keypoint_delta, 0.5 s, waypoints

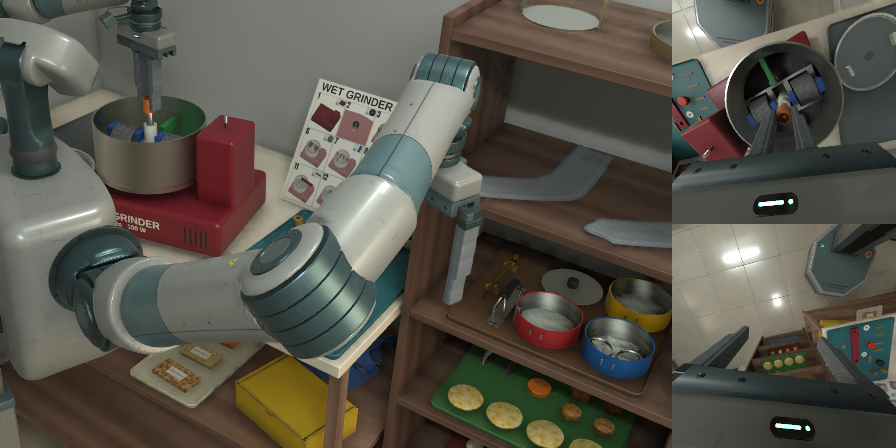R 153 625 899, 0 100 0, -60 0 80, 128. L -347 740 1619, -1 100 0, -79 0 62, 26. Base. Camera 1012, 4 53 85, 100 -7 0

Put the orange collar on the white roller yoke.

R500500500 L500534501512500490490500507 B500500500
